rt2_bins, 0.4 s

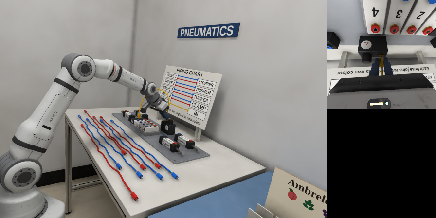R 730 -239 917, 62 -26 -74, 40 92 1, 13. Base. Camera -343 -658 1240, 90 37 -24, 40 -91 11

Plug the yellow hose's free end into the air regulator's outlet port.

0 128 128 115 128 128 128 254 128 128 128
